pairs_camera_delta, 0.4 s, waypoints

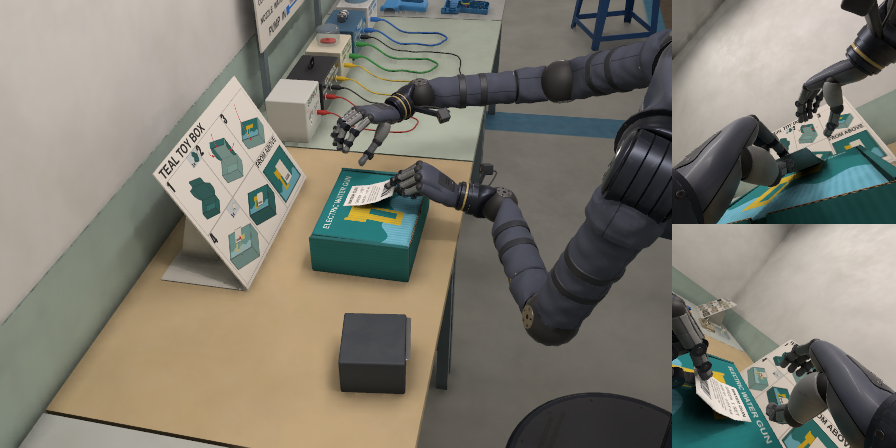R 39 -150 1551, -52 85 2, -55 -32 -78, 56, tips 15 11 124, 21 82 125, 4 82 125, -13 83 121, -28 85 109. L 116 -76 1515, -85 22 48, 49 67 56, 0, tips 15 -41 123, 17 -51 125, 6 -45 63, -10 -43 56, -22 -42 51. Base. Camera 966, -6 -80 -59

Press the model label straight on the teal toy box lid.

R: position x=-2 y=+16 z=-5 rotation rx=+0.0 ry=+0.0 rz=+0.1 grip=-1 thumb thumb_x=+0 thumb_y=+0 thumb_z=+0 index index_x=+0 index_y=+0 index_z=+0 middle middle_x=+0 middle_y=+0 middle_z=+0 ring ring_x=+0 ring_y=+0 ring_z=+0 little little_x=+0 little_y=-1 little_z=+0 | L: position x=+3 y=+6 z=+4 thumb thumb_x=+2 thumb_y=-10 thumb_z=-3 index index_x=+2 index_y=+10 index_z=-4 middle middle_x=+0 middle_y=+0 middle_z=+0 ring ring_x=+0 ring_y=+1 ring_z=+0 little little_x=+1 little_y=+0 little_z=+1 | base forward=+0 left=+0 turn_left=+0.0
